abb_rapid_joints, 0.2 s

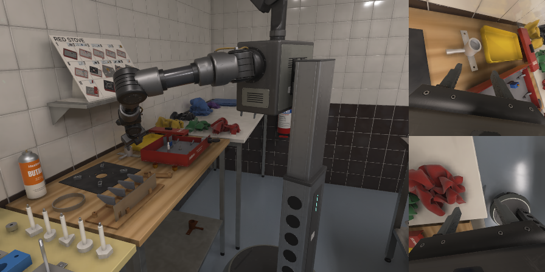R joints 100 59 -119 131 -71 -20 49, 402 -381 133, 16 -6 -98, -93 -34 -13, 76. L joints 81 55 -118 91 -8 -5 -63, 637 342 89, 61 -40 -68, -19 -91 36, 66. Torso joints 869. Camera -444 1059 513, 62 -73 -30, -77 -64 -2
T_ROB_R: MoveAbsJ [99.6,59.2,-119.4,131.0,-70.6,-19.9,49.5], vmax, fine, tool0;
T_ROB_R: g_MoveTo 75.9;
T_ROB_L: MoveAbsJ [80.5,55.3,-117.6,90.9,-7.6,-5.5,-63.0], vmax, fine, tool0;
T_ROB_L: g_MoveTo 66.4;
Set_torso [869.2];

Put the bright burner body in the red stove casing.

T_ROB_R: MoveAbsJ [99.7,59.0,-119.5,131.1,-70.8,-19.9,49.7], vmax, fine, tool0;
T_ROB_L: MoveAbsJ [81.3,50.3,-120.0,81.4,-5.6,2.9,-76.9], vmax, fine, tool0;
